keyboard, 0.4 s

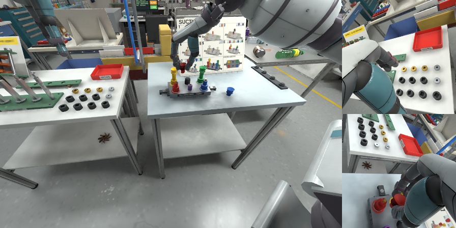R 51 224 508, 0 100 0, -87 0 49, 13, tips 21 40 152, 33 75 154, 9 72 153. L -333 114 410, 0 100 0, 62 0 -78, 119, tips 22 14 152, 30 -130 154, 6 -130 154. Base. Camera 379, 0 71 71, 100 0 0

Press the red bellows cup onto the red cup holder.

R> a20 f28 q2 x13
